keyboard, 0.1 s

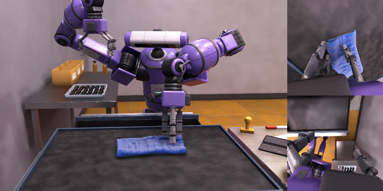R -218 137 1220, 0 100 0, -98 0 18, 128. L 103 385 870, -2 97 -24, -7 -25 -97, 50. Camera 521, 0 26 97, 100 0 0

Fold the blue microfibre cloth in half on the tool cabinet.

R> d1 f2 s3 e1 L> d1 r1 w3 x1
